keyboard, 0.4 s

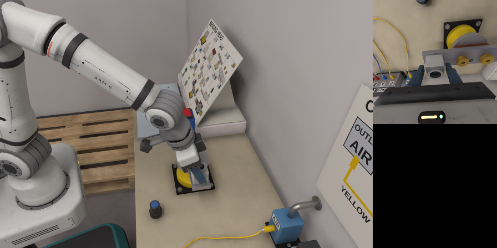R 26 539 472, 34 94 6, -17 0 99, 52. Camera 673, -1 63 78, 100 2 0

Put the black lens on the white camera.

> a1 r3
